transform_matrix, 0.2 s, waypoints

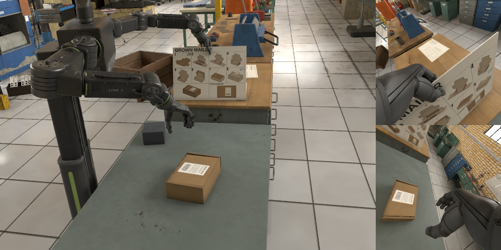R 397 -401 354, 0 0 -100, 82 58 0, 53, tips 13 7 104, 18 72 106, 4 72 105, -11 73 102, -23 74 92. L 584 539 359, 23 -34 -91, -37 -90 24, 0, tips 14 -34 104, 18 -44 106, 5 -42 105, -11 -40 102, -23 -40 91. Base. Camera 432 -1538 900, 0 90 -43, 100 -3 -6
right matrix: -0.577 0.817 0.004 0.397 0.817 0.577 -0.003 -0.401 -0.004 0.001 -1.000 0.354; gripper: 0.053; thumb: 0.013 0.007 0.104; index: 0.018 0.072 0.106; middle: 0.004 0.072 0.105; ring: -0.011 0.073 0.102; little: -0.023 0.074 0.092
left matrix: 0.900 -0.371 0.227 0.584 -0.284 -0.897 -0.339 0.539 0.330 0.241 -0.913 0.359; gripper: 0.000; thumb: 0.014 -0.034 0.104; index: 0.018 -0.044 0.106; middle: 0.005 -0.042 0.105; ring: -0.011 -0.040 0.102; little: -0.023 -0.040 0.091
base: 0.000 0.000 0.000

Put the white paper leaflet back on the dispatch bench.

right matrix: -0.577 0.817 0.005 0.398 0.817 0.577 -0.002 -0.401 -0.004 0.003 -1.000 0.353; index: 0.018 0.071 0.106; ring: -0.011 0.072 0.102
left matrix: 0.899 -0.372 0.232 0.584 -0.290 -0.901 -0.322 0.532 0.329 0.222 -0.918 0.382; thumb: 0.018 -0.067 0.084; index: 0.016 -0.025 0.095; middle: 0.004 -0.031 0.099; ring: -0.010 -0.035 0.099
